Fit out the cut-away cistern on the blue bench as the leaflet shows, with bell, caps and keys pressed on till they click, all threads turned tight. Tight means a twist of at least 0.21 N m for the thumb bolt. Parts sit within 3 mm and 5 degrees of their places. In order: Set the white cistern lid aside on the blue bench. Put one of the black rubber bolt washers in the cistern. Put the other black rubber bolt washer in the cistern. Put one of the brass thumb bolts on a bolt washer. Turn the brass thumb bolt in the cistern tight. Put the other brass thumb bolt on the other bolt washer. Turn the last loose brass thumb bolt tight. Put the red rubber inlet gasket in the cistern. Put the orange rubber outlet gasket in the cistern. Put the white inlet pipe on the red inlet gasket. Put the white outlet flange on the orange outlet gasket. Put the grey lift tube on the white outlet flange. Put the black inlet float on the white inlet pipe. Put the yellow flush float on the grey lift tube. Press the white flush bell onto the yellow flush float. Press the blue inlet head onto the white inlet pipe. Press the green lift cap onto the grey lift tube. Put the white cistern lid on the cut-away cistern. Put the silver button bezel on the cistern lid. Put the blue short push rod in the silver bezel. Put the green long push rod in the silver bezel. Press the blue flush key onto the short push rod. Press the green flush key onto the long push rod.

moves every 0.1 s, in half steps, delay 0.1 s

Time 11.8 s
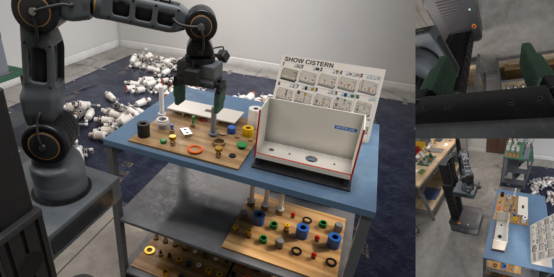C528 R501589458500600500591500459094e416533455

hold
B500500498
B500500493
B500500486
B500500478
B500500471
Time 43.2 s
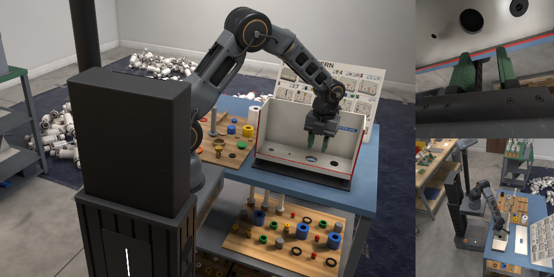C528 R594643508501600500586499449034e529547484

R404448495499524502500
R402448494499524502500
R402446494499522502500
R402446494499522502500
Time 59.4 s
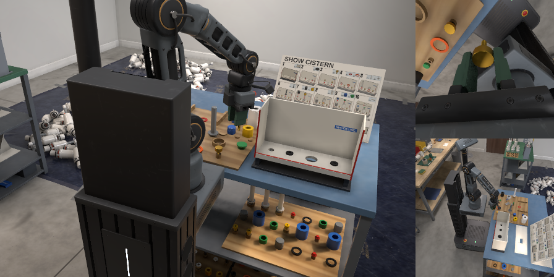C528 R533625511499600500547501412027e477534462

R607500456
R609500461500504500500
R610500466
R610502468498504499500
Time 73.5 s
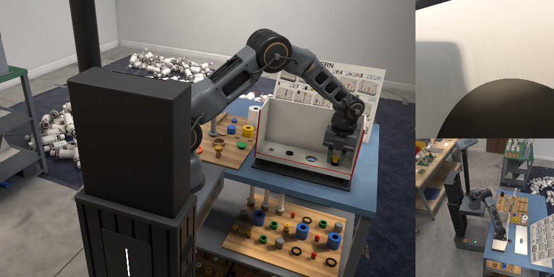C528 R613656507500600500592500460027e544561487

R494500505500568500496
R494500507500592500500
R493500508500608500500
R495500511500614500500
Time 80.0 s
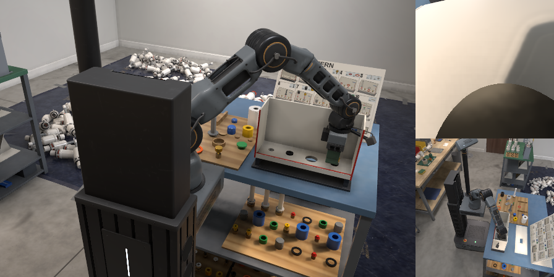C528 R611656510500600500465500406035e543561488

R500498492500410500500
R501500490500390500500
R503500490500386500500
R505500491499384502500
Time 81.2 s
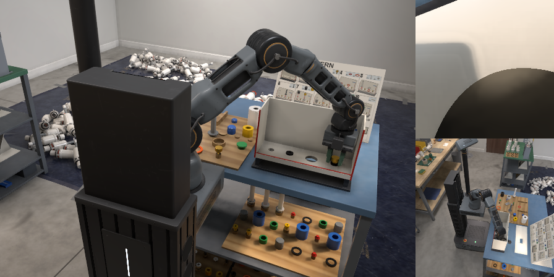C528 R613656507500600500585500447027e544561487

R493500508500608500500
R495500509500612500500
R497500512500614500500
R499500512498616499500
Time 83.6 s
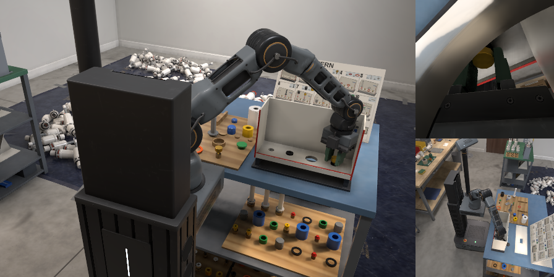C528 R612656507500600499561500421027e544561487

R495500511500616500500
R497500512500616500500
R499500510500610500500
R500500508500572500500
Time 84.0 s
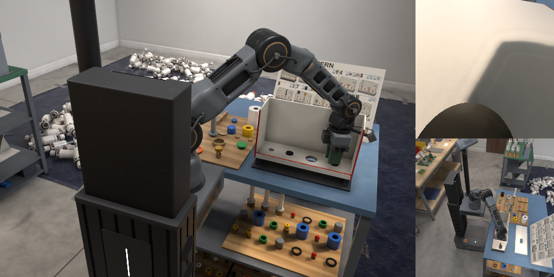C528 R612657509499600500484500401027e543561488

hold
hold
hold
R499500502501502498510
R499500502501502498507
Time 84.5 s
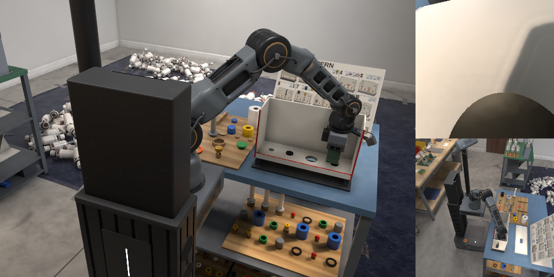C528 R612657510499600500463500407027e544561488

R498500501500496500500
R498500499500482500500
R499498498500444500500
R500498492500408500500
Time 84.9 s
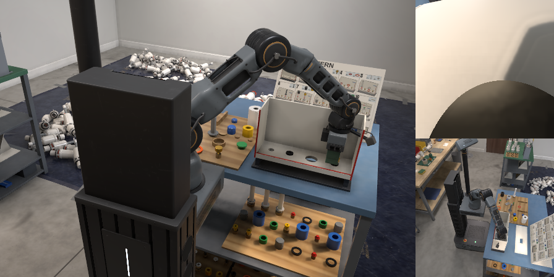C528 R611657510500600500467500406037e543561488

R501500490500392500500
R501500490500386500500
R505500491499386502500
R507500492499388502490
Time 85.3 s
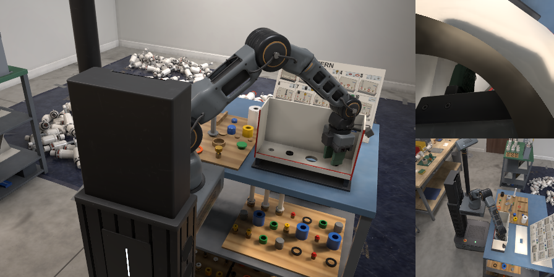C528 R611656508500600500538500407034e543560487

R506500493500400500500
R506500495500418500500
R503500497500454500500
R501500498500492500496
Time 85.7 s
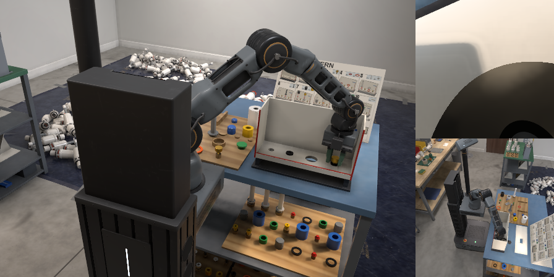C528 R613656507500600500589500455027e544561487

R496500501500534500500
R495500503500568500500
R492500506500594500500
R493500508500608500500
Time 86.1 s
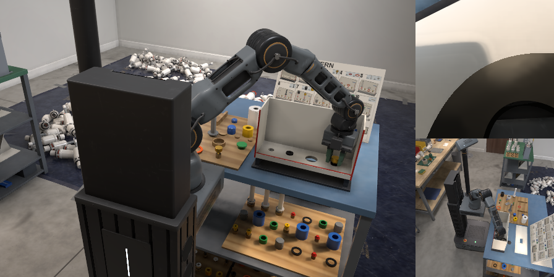C528 R612656507500600500580500440027e544561487

R493500508500612500500
R495500509500616500500
R497500510500614500500
R499500510500608500510
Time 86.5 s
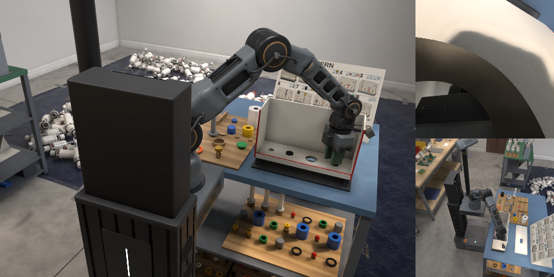C528 R612656509500600500513500401027e543560487

R500500508500570500507
R499500504500528500500
R499500502500500500500
R500500500500482500500
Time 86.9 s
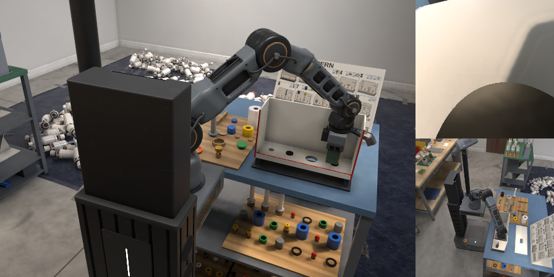C528 R611657510500600500462500407035e543561488

R499500496500444500500
R498500491500408500500
R501498490500390500500
R503500490500388500500
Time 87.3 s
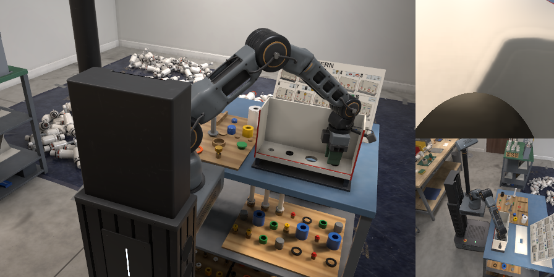C528 R611657509500600500498500400034e543560488

R505500491500386500500
R505500491500388500490
R506500493500400500500
R506500495500420500500
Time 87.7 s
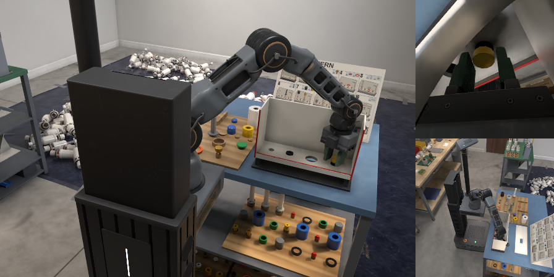C528 R612656507500600500572500430034e544560487

R503500497498456499500
R500500500498492499500
R498500501500534500500
R494500505500568500496
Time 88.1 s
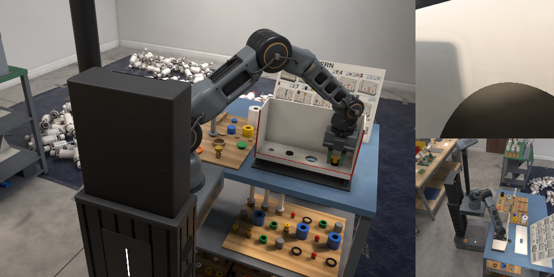C528 R613657507500600499592499460027e544561487

R494500507500594500500
R493500508500608500500
R495500509500614500500
R497500512501614498500
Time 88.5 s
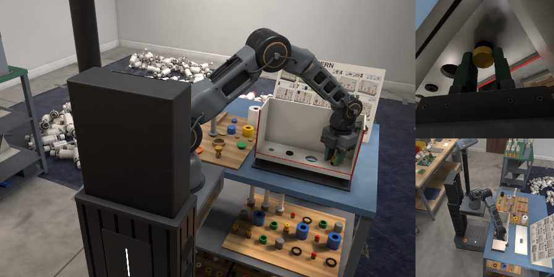C528 R612657508500600499551499414027e543560487

R499500510501614498500
R501500511500608500500
R500500506502568501500
R501500504
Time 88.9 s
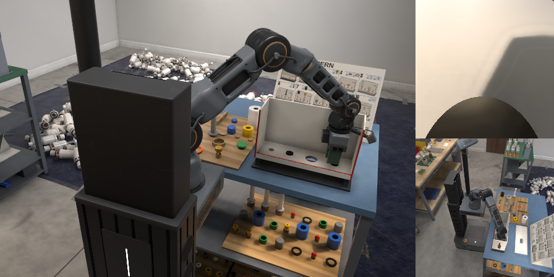C528 R611657510500600499473499404027e543561488

R499500502500504500500
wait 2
R499500502500500500510
R499500502500500500507
R499500502500494500500
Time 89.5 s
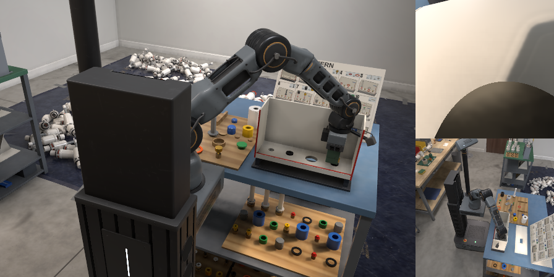C528 R612657510500600500462500407027e543561488

R498500499500482500500
R499500496500446500500
R501498490500408500500
R501500490500390500500
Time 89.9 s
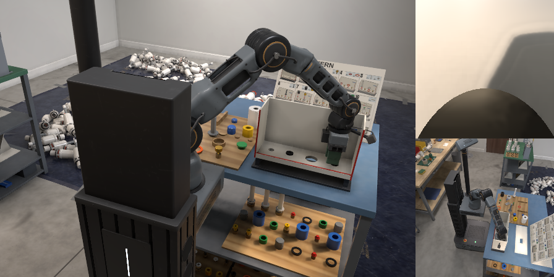C528 R611657509500600500488500401034e543561488

R501500490499386502500
R503500490499384502500
R507500492500388500490
R506500493500400500500
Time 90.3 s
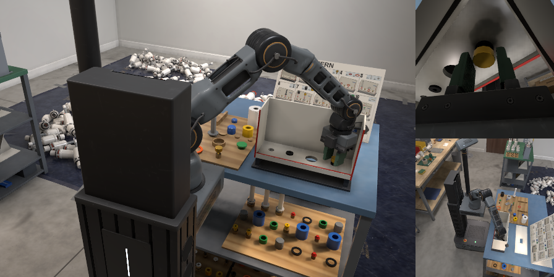C528 R612657507500600499564500423034e544560487

R506500495500418500500
R505500497500454500500
R500500500500492500500
R498500501500534500500
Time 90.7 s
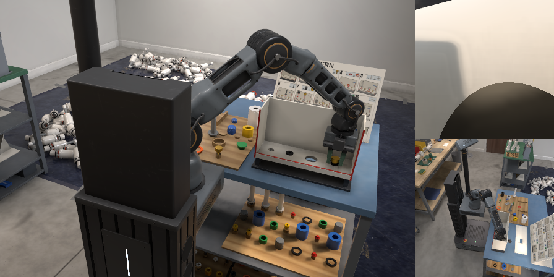C528 R613657507500600500592500461027e544561487

R494500505500568500500
R494500507500594500496
R493500508500608500500
R495500509500614500500
